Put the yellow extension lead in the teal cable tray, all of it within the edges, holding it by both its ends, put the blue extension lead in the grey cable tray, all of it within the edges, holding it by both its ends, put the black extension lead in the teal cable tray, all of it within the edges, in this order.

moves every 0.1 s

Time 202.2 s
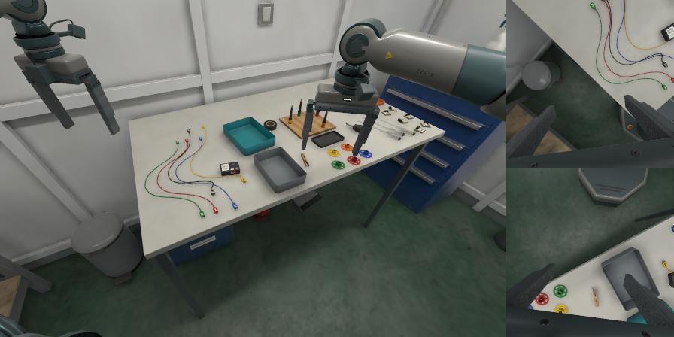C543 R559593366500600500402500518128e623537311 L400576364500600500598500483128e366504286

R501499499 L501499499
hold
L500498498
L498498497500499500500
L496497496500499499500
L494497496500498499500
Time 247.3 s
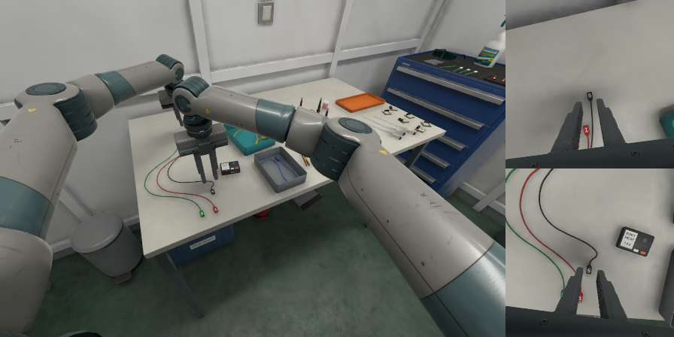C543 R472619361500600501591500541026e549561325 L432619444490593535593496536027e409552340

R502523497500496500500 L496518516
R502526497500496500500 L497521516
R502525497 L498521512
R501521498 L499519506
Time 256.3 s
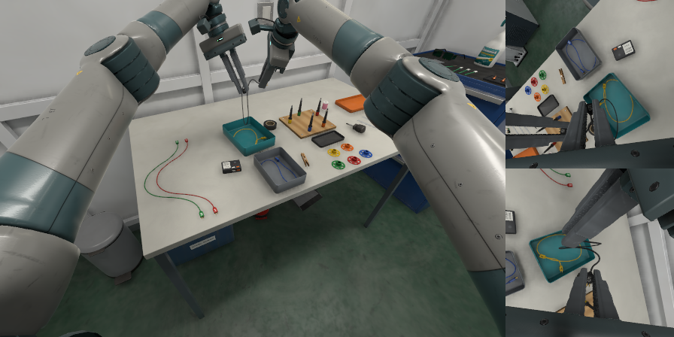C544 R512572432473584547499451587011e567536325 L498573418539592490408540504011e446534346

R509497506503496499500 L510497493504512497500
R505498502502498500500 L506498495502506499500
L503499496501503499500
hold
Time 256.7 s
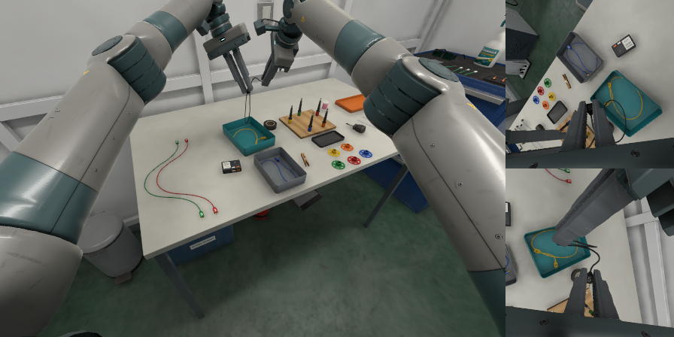C544 R514571434472583548496449586011e567536326 L501572418540591488411542516011e449534346

hold
hold
hold
hold
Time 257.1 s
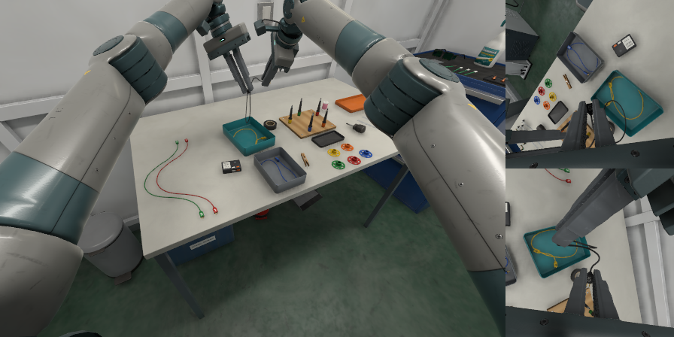C544 R514571434472583548496449586011e567536326 L501572418541591488411542516011e449534346

L500500496
R501499496 L500500494e500499500
hold
hold
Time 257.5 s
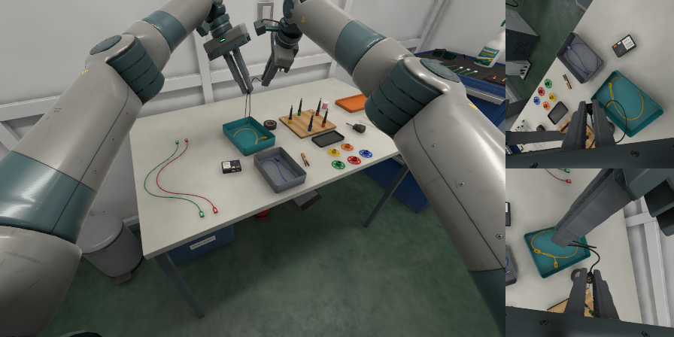C544 R514571434472583548496449586011e568536325 L501573417541591488411542516011e447533346

hold
hold
hold
R501503497 L500504496
R500508497 L500509496
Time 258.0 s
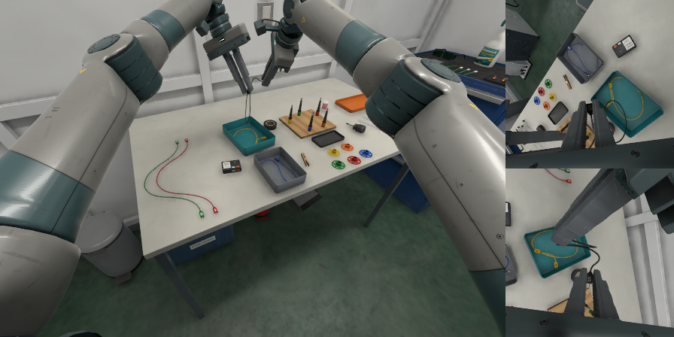C544 R514571434472583548496449586011e568536326 L501572417541591488411542516011e447533346

R500517498 L501518497
R499527499 L502527498
R498539499 L502539498
R498548499 L502547498
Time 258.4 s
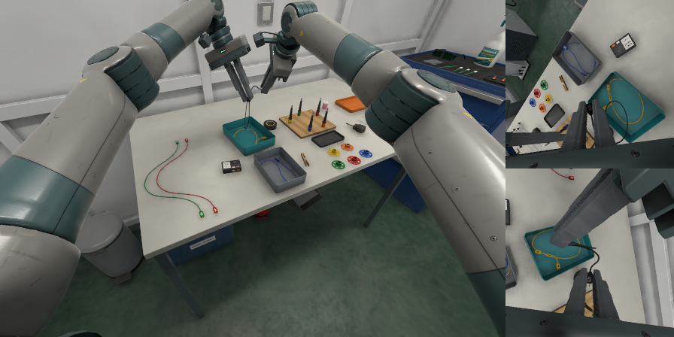C543 R513580434472583548496449586011e570542326 L501581417541591488411542516011e443539347

R498552499 L502552498
R499553499 L503553498e495529502
R499551498 L503551497e496527501
R499549497 L503549496e499527502
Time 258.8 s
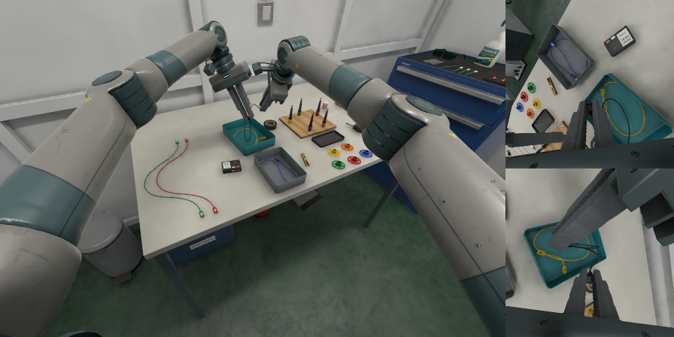C544 R513598434472583548496449586011e572552327 L502599417541591488411542516011e439549347

R499546497 L503546496
R500543497 L503544497
R500540497 L503540498
R501537497 L503537497
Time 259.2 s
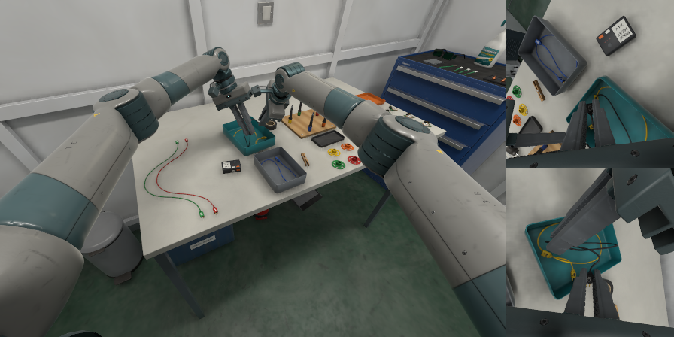C544 R512614434472583548496449586011e573561327 L502615417541591488411542516011e438558347

R501533497 L502533497
R501530498 L501529497
R501522498 L500523498
R501516498 L501516498
